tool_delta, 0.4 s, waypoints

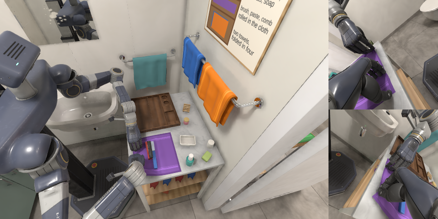R -158 815 321, 0 100 0, -23 0 97, 0, tips 14 42 125, 20 48 125, 4 49 126, -12 47 122, -28 49 110. L -192 835 473, 0 100 0, -23 0 97, 47, tips 15 -16 125, 21 -78 125, 4 -77 125, -13 -78 122, -27 -80 109. Base. Camera 850, -1 74 67, 100 1 0

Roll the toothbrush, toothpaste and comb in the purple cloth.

R500500500500500500501t503520492i499490496m501494497r500499500l500500500 L500497502500500500476t500494500i500508500m500509500r500509500l500509500 B500500500
